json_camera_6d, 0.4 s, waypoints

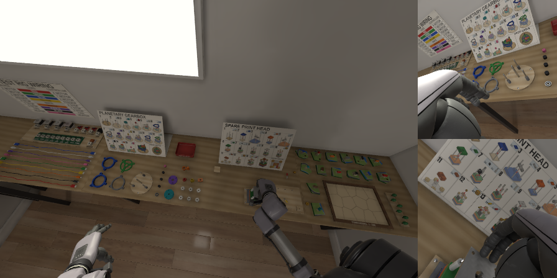R 269 275 802, 7 52 85, 15 -85 51, 41, tips 14 14 125, 22 69 125, 5 71 126, -12 43 56, -28 40 51. L -380 394 567, 0 53 85, 47 75 -47, 96, tips 15 12 123, 26 -105 124, 5 -106 125, -16 -106 122, -40 -102 103. Base. Head -28 58. Camera 961, 0 -53 -85
{"right": {"position": [0.269, 0.275, 0.802], "rotation": [-0.987, -0.089, 0.136, 0.147, -0.848, 0.509], "gripper": 0.041, "thumb": [0.014, 0.014, 0.125], "index": [0.022, 0.069, 0.125], "middle": [0.005, 0.071, 0.126], "ring": [-0.012, 0.043, 0.056], "little": [-0.028, 0.040, 0.051]}, "left": {"position": [-0.380, 0.394, 0.567], "rotation": [0.883, -0.397, 0.249, 0.469, 0.749, -0.468], "gripper": 0.096, "thumb": [0.015, 0.012, 0.123], "index": [0.026, -0.105, 0.124], "middle": [0.005, -0.106, 0.125], "ring": [-0.016, -0.106, 0.122], "little": [-0.040, -0.102, 0.103]}, "base": [0.000, 0.000, 0.000], "head": [-0.488, 1.012]}

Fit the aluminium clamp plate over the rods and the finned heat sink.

{"right": {"position": [0.270, 0.276, 0.805], "rotation": [-0.987, -0.090, 0.135, 0.147, -0.849, 0.508], "gripper": 0.026, "thumb": [0.016, 0.032, 0.122], "index": [0.022, 0.063, 0.123], "middle": [0.005, 0.062, 0.122], "ring": [-0.012, 0.043, 0.056], "little": [-0.028, 0.040, 0.051]}, "left": {"position": [-0.380, 0.394, 0.568], "rotation": [0.883, -0.398, 0.248, 0.469, 0.749, -0.468], "gripper": 0.096, "thumb": [0.015, 0.012, 0.123], "index": [0.026, -0.105, 0.124], "middle": [0.005, -0.106, 0.125], "ring": [-0.016, -0.106, 0.122], "little": [-0.040, -0.102, 0.103]}, "base": [0.000, 0.000, 0.000], "head": [-0.487, 1.013]}
